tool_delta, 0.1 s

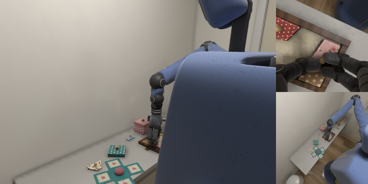R 111 544 985, 0 100 0, -40 0 -92, 3, tips 0 -15 158, 15 13 160, -15 9 159. Base. Camera 578, 0 24 97, 100 -2 0

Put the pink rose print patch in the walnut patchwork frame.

R501499502500500499497t500501499i500498499m500500500 B500500500
